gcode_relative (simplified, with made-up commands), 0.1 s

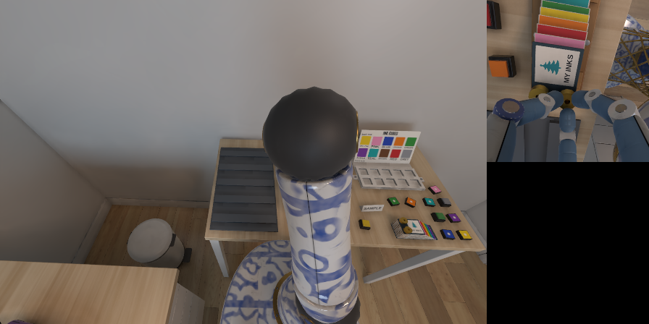R 322 -53 84, 0 0 -100, -92 39 0, 11, tips 0 -14 146, 12 7 147, -12 6 147. Base. Camera 15 153 743, 62 1 -78, 2 -100 0

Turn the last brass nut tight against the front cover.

G91 G1 X0.0 Y-0.7 Z0.7 A0.0 B0.0 C0.0 S10.8
